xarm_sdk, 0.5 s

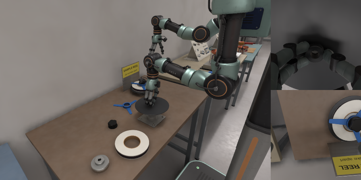R 607 -131 1115, 0 0 -100, 0 100 0, 126, tips 0 -75 146, 12 74 147, -12 74 147. L 355 234 966, 0 0 -100, 14 -99 0, 18, tips 0 18 145, 12 -17 147, -12 -16 146. Base. Camera -101 812 1424, 63 -62 -46, -71 -70 -3
right.set_servo_cartesian([606.7, -130.7, 1115.4, -179.9, -0.1, 180.0])
right.set_gripper_position(850)
right.move_thumb(0.0, -74.9, 145.6)
right.move_index(11.5, 73.6, 146.7)
right.move_middle(-11.5, 73.6, 146.7)
left.set_servo_cartesian([355.5, 233.6, 965.9, -179.9, 0.0, 7.9])
left.set_gripper_position(122)
left.move_thumb(0.0, 18.3, 145.0)
left.move_index(11.5, -17.5, 146.6)
left.move_middle(-11.5, -16.3, 145.9)
base.move(0.0, 0.0, 0.0)

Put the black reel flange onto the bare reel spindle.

right.set_servo_cartesian([606.7, -130.4, 1115.4, -180.0, -0.1, 180.0])
left.set_servo_cartesian([355.4, 233.9, 953.7, -179.9, 0.1, 7.9])
left.set_gripper_position(22)
left.move_thumb(0.0, 3.5, 139.0)
left.move_index(11.5, -4.8, 142.3)
left.move_middle(-11.5, -5.5, 142.0)
base.move(0.0, 0.1, 0.0)
